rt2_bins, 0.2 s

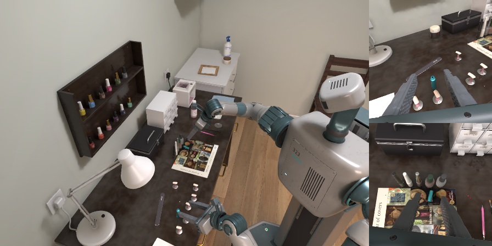R 263 -631 130, 30 -37 -88, -80 -61 -2, 45. L 499 -212 117, 34 -81 -48, -92 -39 1, 60. Camera 788 361 1094, -34 -71 -62, -90 44 0

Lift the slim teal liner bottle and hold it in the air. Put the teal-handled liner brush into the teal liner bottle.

0 127 128 127 129 130 128 165 129 127 126 128 128 128 135
